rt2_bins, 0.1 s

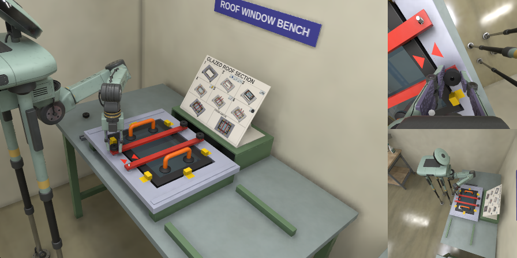R 353 -288 130, 0 0 -100, -81 58 0, 33. Base. Camera -286 -1256 953, 64 55 -53, 69 -72 8

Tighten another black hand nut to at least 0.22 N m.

0 128 128 128 128 128 86 202 128 128 128
